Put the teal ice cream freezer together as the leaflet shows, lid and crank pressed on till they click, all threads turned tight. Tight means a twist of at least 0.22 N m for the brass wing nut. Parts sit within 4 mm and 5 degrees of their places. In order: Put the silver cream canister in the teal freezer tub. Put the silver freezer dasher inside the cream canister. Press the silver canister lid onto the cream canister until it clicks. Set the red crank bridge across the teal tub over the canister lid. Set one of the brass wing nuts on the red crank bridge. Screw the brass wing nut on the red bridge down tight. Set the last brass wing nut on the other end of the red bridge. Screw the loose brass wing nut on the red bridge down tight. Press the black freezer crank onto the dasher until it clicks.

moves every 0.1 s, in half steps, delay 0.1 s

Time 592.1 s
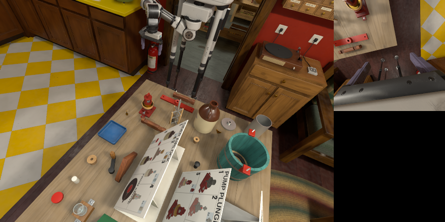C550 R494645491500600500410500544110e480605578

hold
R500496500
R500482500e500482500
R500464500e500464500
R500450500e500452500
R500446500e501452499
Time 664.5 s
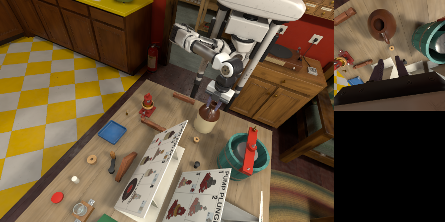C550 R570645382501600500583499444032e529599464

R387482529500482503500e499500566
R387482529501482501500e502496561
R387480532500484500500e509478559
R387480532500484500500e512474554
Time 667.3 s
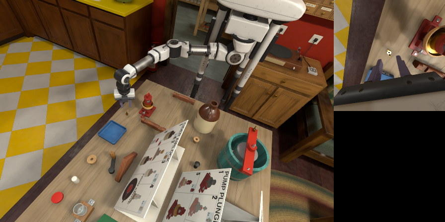C550 R462699413500600500598500519038e527630475

R501524499
R500508500
R499504501
hold
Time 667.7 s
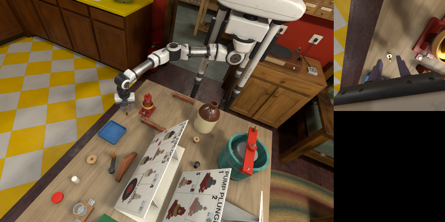C550 R462704413500600500598500520038e527632474

hold
hold
R501520499500498500495
R500542497500498500489
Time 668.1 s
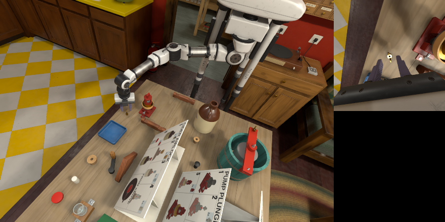C550 R462705413500600500598500520038e527633473

R500552497500496500500
R497544497
R499528499
R501514499
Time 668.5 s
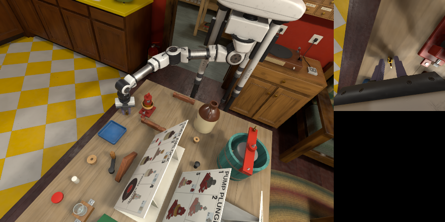C550 R461714412500600500597500522027e528637471

hold
R500500500
hold
R500500500500500500473
R500500500
hold
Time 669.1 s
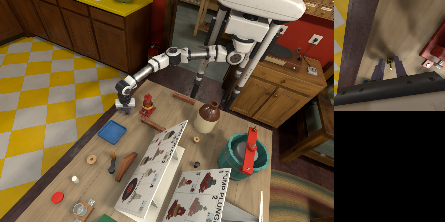C550 R462715412500600500598500522027e528637471

hold
hold
hold
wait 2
R500470500
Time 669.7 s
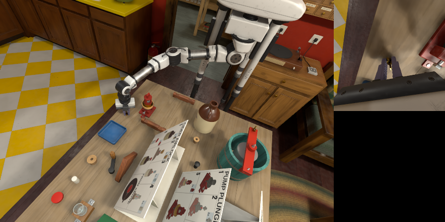C550 R461715412500600500598500522014e528637471

R501440499
R511410491
R528404480
R542400471
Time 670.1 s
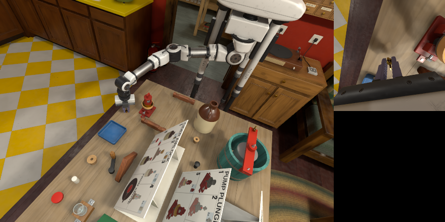C550 R463702411500600500598500522014e527629475

R553406466
R559406463e500462514
R560408461
R559408460
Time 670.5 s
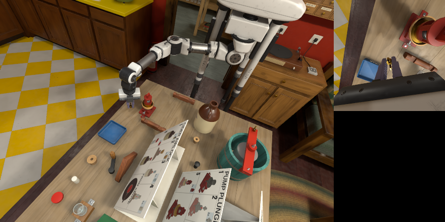C550 R475680403500600500598500522014e527621478

R559408460
R560408461
R560408461
R558408461
